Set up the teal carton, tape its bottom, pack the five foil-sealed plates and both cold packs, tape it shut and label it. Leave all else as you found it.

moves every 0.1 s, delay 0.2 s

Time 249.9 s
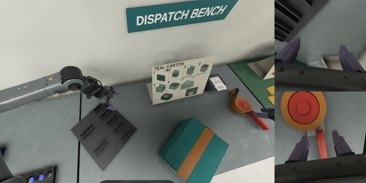C565 R702651283494594532592493540058e643568222 L465646301542591495513500599094e377566263 E500564

hold
hold
hold
hold
Re499505504
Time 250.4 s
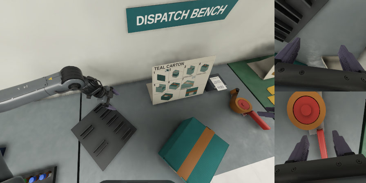C565 R702649283493594532592493540058e643567222 L465646301542591495513500599094e377566263 E500564

hold
R500500500e499505505
Re498505505
hold
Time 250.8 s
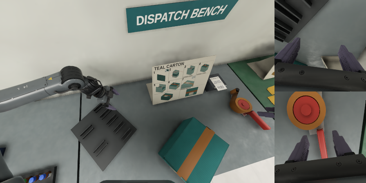C565 R702648283493594532592493540058e643569224 L465645301542591495513500599094e377565263 E500564

Re498504506
Re496506509
hold
R498495499e500501499
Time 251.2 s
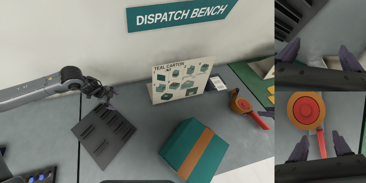C565 R702649283493594532592493540058e642571227 L465646301542591495513500599094e377565263 E500564

R494479497e506493480 L500500500
R491470495
R492477495
R494489497
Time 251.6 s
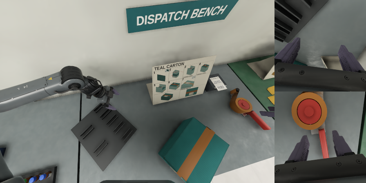C565 R700641282494594532592493540058e644569219 L465646301542591495513500599094e377566263 E500564

R495493499
R495493499
R496493498
R496493498
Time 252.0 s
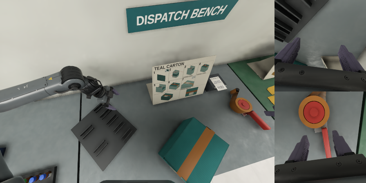C565 R698637281493594532592493540058e645567214 L465646301542591495513500599094e377566263 E500564

R495492498
R495492499
R496494498
R496494498
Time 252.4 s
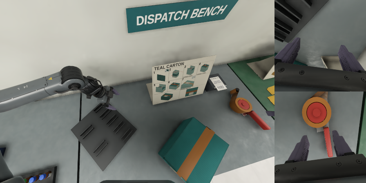C565 R696633280493594532592493540058e645567211 L465646301542591495513500599094e377565263 E500564

R495493498
R495493498
R496493498
R497494499e500498496
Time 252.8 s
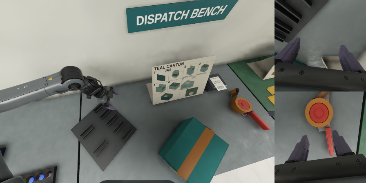C565 R694630279493594532592493540058e645566208 L465646301542591495513500599094e377565263 E500564

Re500499499
hold
hold
hold
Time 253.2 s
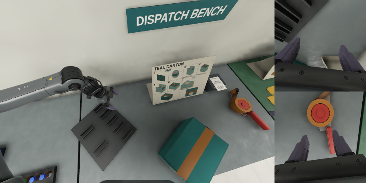C565 R693629279493594532592493540058e646566207 L465646301542591495513500599094e377566263 E500564

R500500501
R499499503
R497498507501501500500
R495498512
R493498516502502501500
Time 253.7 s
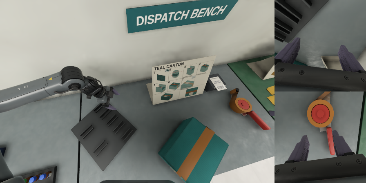C565 R692628281493594533592493539058e645566207 L465646301542591495513500599094e377566263 E500564

R491497520502502502500
R489497523502502502500
R486497527503503502500
R482498530504504503500
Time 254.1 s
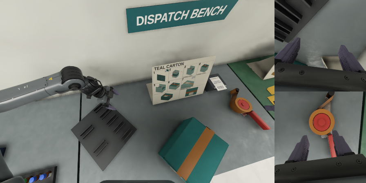C565 R688627291492593536593494536058e645566211 L465646301542591495513500599094e377566263 E500564

R479499533504504504500e499504511
R476500535504504505500
R472501535505505507500e498506512
R469502535505506508500e497510512
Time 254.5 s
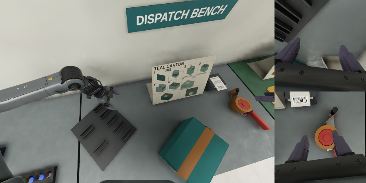C565 R679626304489590542595497530058e645567216 L465645301542591495513500599094e377565263 E500564

R467505535505506509500e497517513
R465506534505507511500e497519512
R463507532504508513500e496517510
R464506529504508514500e496517508
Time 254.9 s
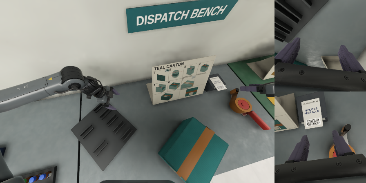C565 R663629321480584550597512519058e643574221 L465646301542591495513500599094e377566263 E500564

R464507526504509515500e495522503
R467508522504510516500e496523501
R470508518503511518500e495524499
R474506514503512519500e496525498
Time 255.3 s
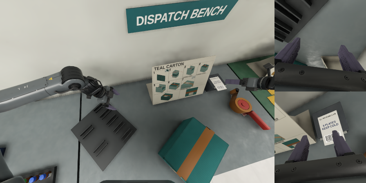C565 R648632332469575559594534507058e642583224 L465646301542591495513500599094e377566263 E500564

R478506510502512519500e495524493
R484506506502513519500e495525490
R490505503501514519500e494525487
R496504499500515519500e494524485
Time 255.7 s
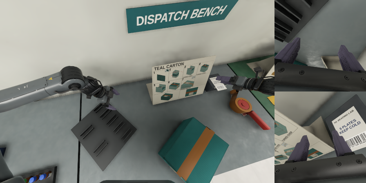C565 R639635336461564567582557493058e639594221 L465646301542591495513500599094e377566263 E500564

R501503496501515518500e495522483
R506503493501514517500
R511502490500514516500
R515502488500514516500e494516479
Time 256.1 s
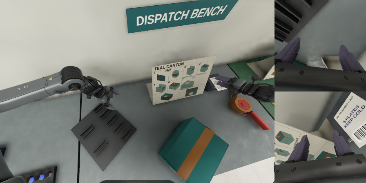C565 R640636334461552576559577477058e637604214 L465646301542591495513500599094e377566263 E500564

R518501486500514515500e495513477
R519500484500513513500e495511478
R520500484500512511500e495509479
R519500484500511510500e495507480
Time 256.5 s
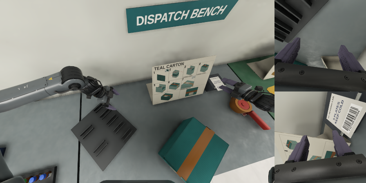C565 R648637327468543585531589466058e634610204 L465646301542591495513500599094e377566263 E500564

R518499485501510509500e495506482
R517498486501509507500e496505484
R515499487500507506500e497504487
R512499489500506504500e498503490
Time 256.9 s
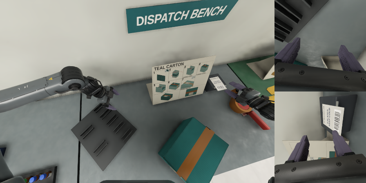C565 R655636321475539589516592464058e632613196 L465646301542591495513500599094e377566263 E500564

R509499492500504503500e498501492
R506499495500503502500e499500495
hold
hold
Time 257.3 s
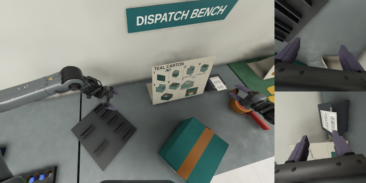C565 R660636317480538590508593463058e631613193 L465646301542591495513500599094e377566263 E500564

hold
R500520500500500500482
R499536500
R498527500501499501500
hold
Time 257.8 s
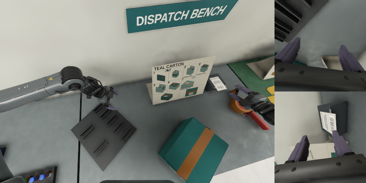C565 R660644317480538590508593463058e630615193 L465646301542591495513500599094e377566263 E500564

R501500500500500500500
hold
hold
hold
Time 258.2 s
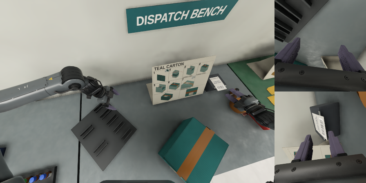C565 R660646317479537591508593464040e630616193 L465646301542591495513500599094e377566263 E500564

hold
R500504508
R499509516
R498509521
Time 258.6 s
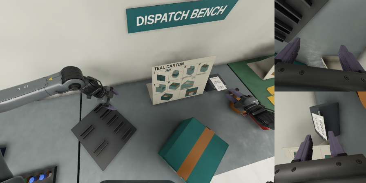C565 R660646317479537591508593464040e630616195 L465646301542591495513500599094e377566263 E500564

R496509521
R496507516
R498504510
hold
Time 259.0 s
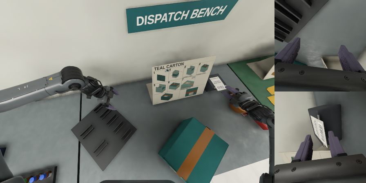C565 R658650326479537591508593464040e630616202 L465646301542591495513500599094e377566263 E500564

hold
R500500500500500500460
hold
hold
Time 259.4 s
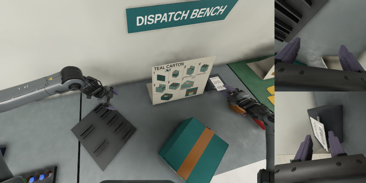C565 R658651328479537591508593464040e630616203 L465646301542591495513500599094e377566263 E500564

hold
hold
hold
hold
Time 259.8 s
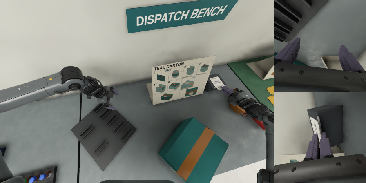C565 R658651328479537591508593464000e630616203 L465646301542591495513500599094e377566263 E500564

R500499499
R500496498
R501492495
R502490491
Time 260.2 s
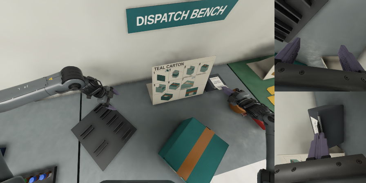C565 R658650328479537591508593464000e630616203 L465646301542591495513500599094e377566263 E500564

R503489488
R503490488
R502494492
hold
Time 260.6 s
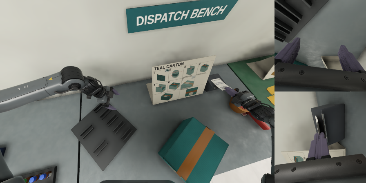C565 R659645323479537591508593464000e631615198 L465646301542591495513500599094e377566263 E500564

hold
hold
R500490500 L498492486492499509500
R500480500 L496484472485498517500
